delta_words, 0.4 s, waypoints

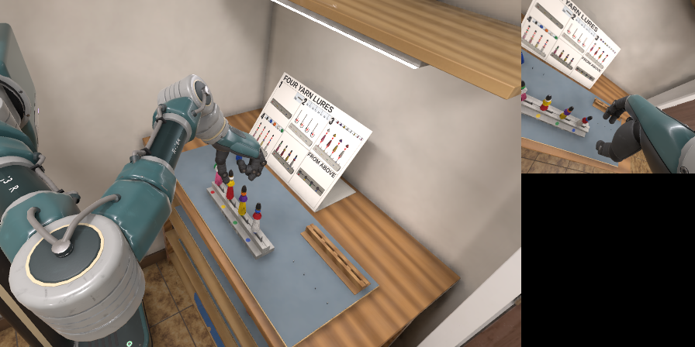R -4 475 530, 3 100 -8, 91 0 41, 40, tips 15 19 125, 24 74 125, 6 74 125, -10 40 66, -22 39 59. Camera 750, 6 66 75, 100 -10 0

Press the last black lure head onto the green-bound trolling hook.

done
